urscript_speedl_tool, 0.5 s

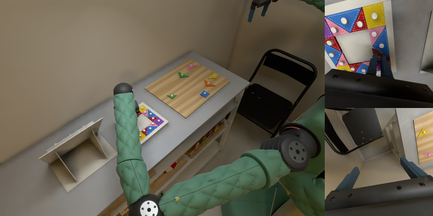R 549 605 1245, 0 100 0, -81 0 -58, 110. L -172 868 673, 0 100 0, -93 0 -37, 11. Camera 912, 0 75 66, 100 1 0

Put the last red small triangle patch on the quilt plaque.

speedl(in_tool([0.000, 0.000, 0.000, 0.00, 0.00, 0.00]), a=5) # right
rq_move(0) # right
speedl(in_tool([0.000, -0.003, 0.007, 0.00, 0.00, 0.02]), a=5) # left
rq_move(236) # left
